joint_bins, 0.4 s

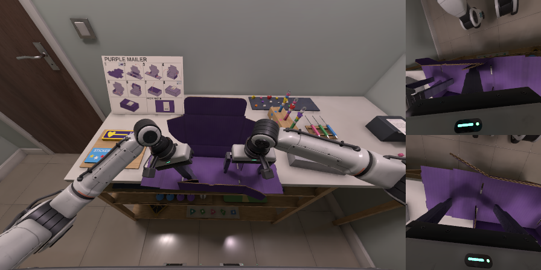R joints 57 40 -75 110 57 -88 68, 434 -160 796, 14 0 -99, 3 100 0, 128. L joints 32 24 -43 106 62 -95 50, 387 37 813, -9 -43 -90, 5 90 -44, 0. Torso joints 359. Base. Head 0 48. Camera 145 1 1327, 67 0 -74, 0 -100 0

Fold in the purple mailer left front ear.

128 128 128 128 128 128 128 255 128 127 126 129 128 126 130 0 128 128 128 128 128 128
